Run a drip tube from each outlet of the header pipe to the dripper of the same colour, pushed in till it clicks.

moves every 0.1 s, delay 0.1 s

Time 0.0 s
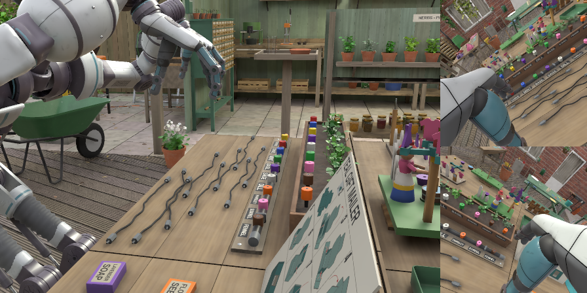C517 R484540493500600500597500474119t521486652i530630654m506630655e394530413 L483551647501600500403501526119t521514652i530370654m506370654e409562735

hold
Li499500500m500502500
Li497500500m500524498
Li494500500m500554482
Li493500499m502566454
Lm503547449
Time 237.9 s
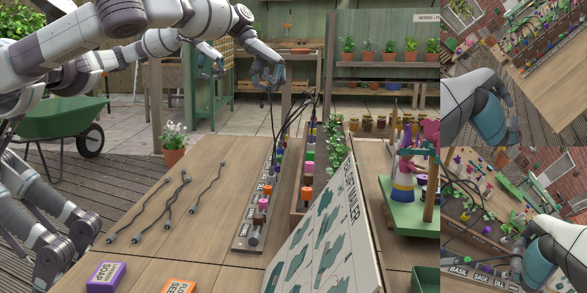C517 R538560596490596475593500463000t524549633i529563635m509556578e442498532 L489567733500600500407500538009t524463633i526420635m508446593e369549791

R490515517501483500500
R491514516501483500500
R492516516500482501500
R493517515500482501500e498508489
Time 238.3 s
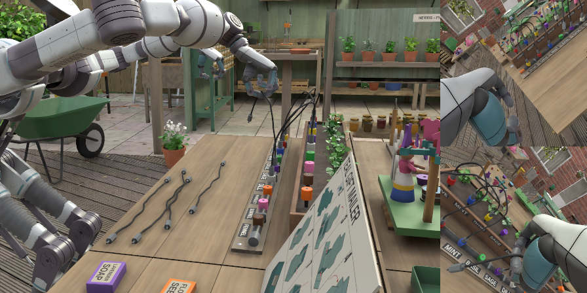C517 R534566603497597474599499487000t524549633i529563635m509556578e441502527 L489567733500600500407500538009t524463633i526420635m508446593e369549791

R493518514501483500500
R493518514501483500500
R493520514501483500500
R494523514501483500500
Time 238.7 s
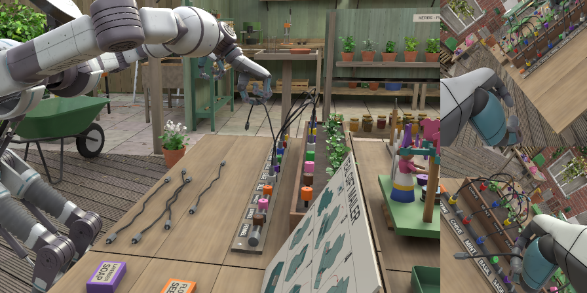C517 R531574610505596474599500517000t524549633i529563635m509556578e441508521 L489567733500600500407500538009t524463633i526420635m508446593e369550790

R494525514501483500500e501514492
R494529515500484500500e502514495
R494533515500486500500e504517498
R493539515501492501500
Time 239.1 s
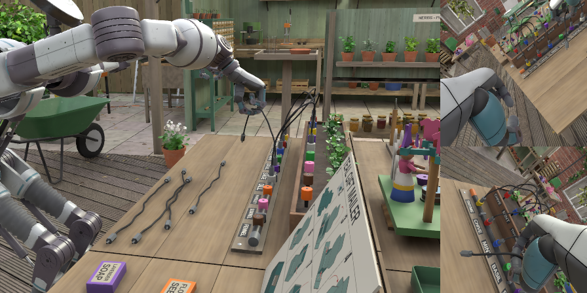C517 R528586617511596476592500540000t524549633i529563635m509556578e442514520 L489567733500600500407500538009t524463633i526420635m508446593e369550790

R494542515
R495544514e509522509
R495544513e509520511
R496538510
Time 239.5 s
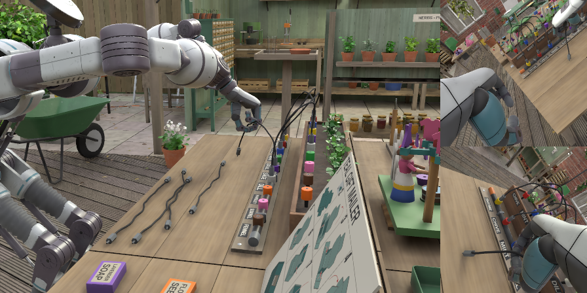C517 R526604623511597477590500544000t524549633i529563635m509556578e446524523 L490567733500600500407500538009t524463633i526420635m508446593e369549791

R497533508
R499521505
R498514502
R499506501t502503498i500499498m500499503
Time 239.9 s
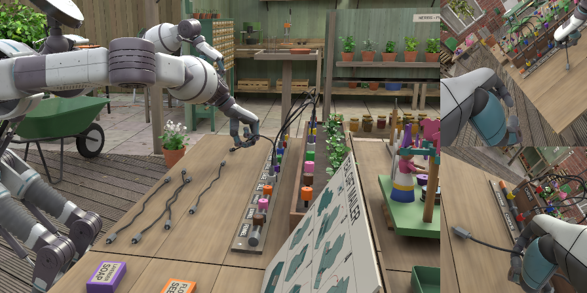C517 R525616626511597477590500544000t524549633i529563635m509556578e448530525 L490567733500600500407500538009t524463633i526420635m508446593e369550791

Rt501493500i498510500m500498509
R500500500t500487502i497517501m500499509
Rt500487501i497515501m500500508
Rt500492500m500500507
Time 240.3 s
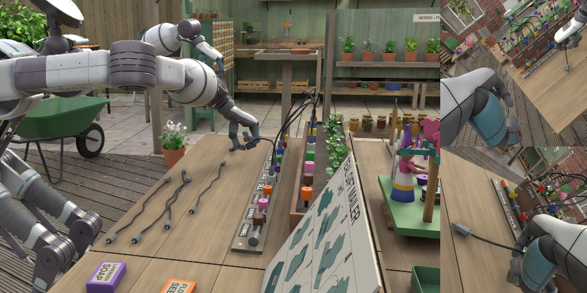C517 R524617626511597477590500544000t524543633i527572635m509554586e448531525 L489567733500600500407500538009t524463633i526420635m508446593e369550790

Rm500500505
Ri500501500
R500499500
R500496501
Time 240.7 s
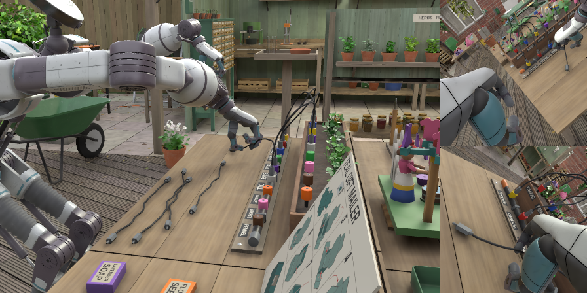C517 R524617626511597477590500544012t524535633i526581635m509554593e448531525 L489567733500600500407500538009t524463633i526420635m508446593e369550791

R499491503
R497483507e500486505
R496476510
R497473510
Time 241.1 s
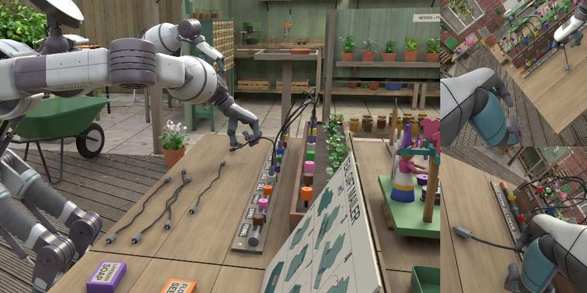C517 R524612628511597477590500544012t524535633i526581635m509554593e448526527 L490567733500600500407500538009t524463633i526420635m508446593e369550790

R497478509
R498484506
R499491504
hold
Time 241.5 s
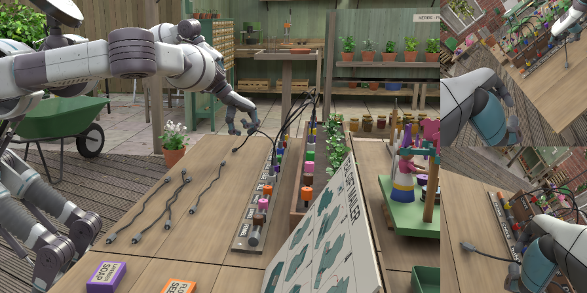C517 R522603631511597477590500544012t524535633i526581635m509554593e448523528 L489567733500600500407500538009t524463633i526420635m508446593e369550790

R500499500
hold
hold
hold
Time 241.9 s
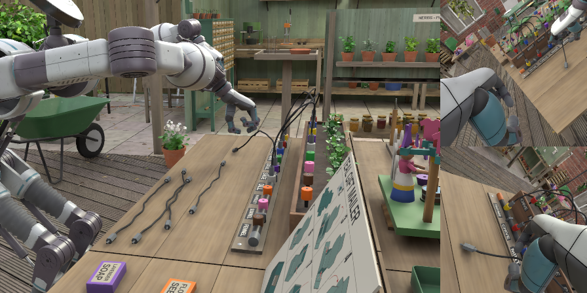C517 R522603631511597477590500544012t524535633i526581635m509554593e448523528 L489567733500600500407500538009t524463633i526420635m508446593e369550790

hold
hold
hold
R499504504500497500500t500502500i500498500
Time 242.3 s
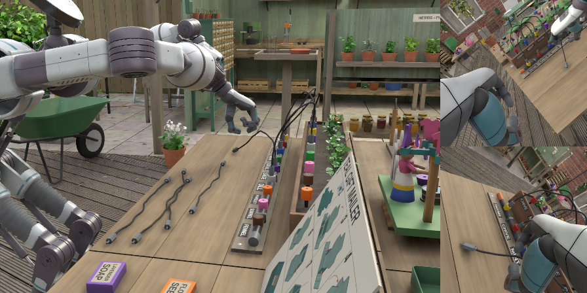C517 R522603631511597477590500544012t524535633i526581635m509554593e448523528 L489567733500600500407500538009t524463633i526420635m508446593e369550790

R498508510500495500500t500502499i500498499m500500499
R496515517500495500500t500501500i500499500m499500500e505505511
R495519522500497500500t500501499i500498499
R496517519t501504499i501495499m500500497
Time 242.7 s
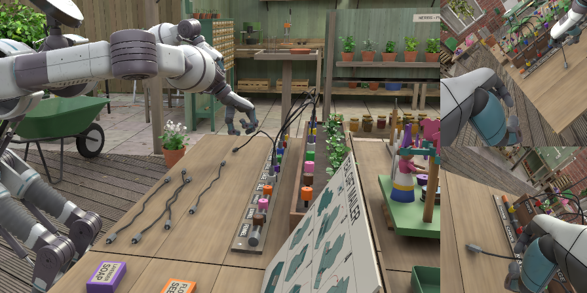C517 R521607636513597478587500549010t524537633i526580635m508554593e450525532 L489567733500600500407500538009t524463633i526420635m508446593e369550790

R498511512t500507497i501493497m501499496
R499505505t500499501i500501501m500500501
Ri499504502
hold
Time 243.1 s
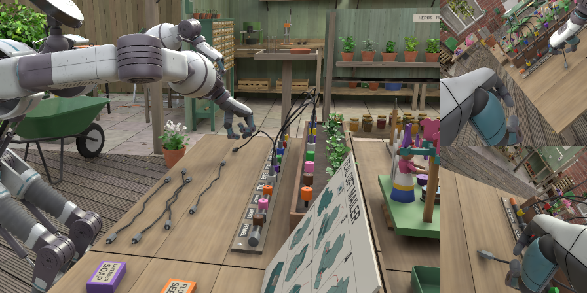C517 R520611641513597478587500549003t525541631i527575633m509553590e451528535 L489567733500600500407500538009t524463633i526420635m508446593e369550791

R500500500500499500500
hold
hold
R497504504
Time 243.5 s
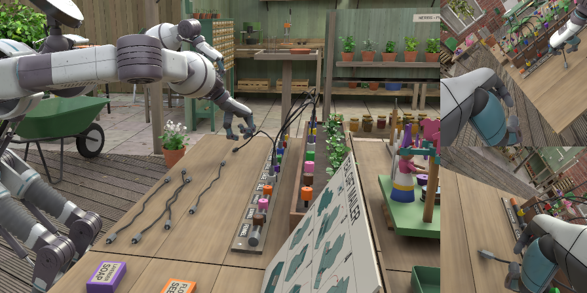C517 R520611641513597478587500550009t524537633i526579635m508554593e451528535 L489567733500600500407500538009t524463633i526420635m508446593e369550790

R494510510500499500500
R491517515500498500500
R491521517500498500500e505511513
R492523514500498500500e504511511
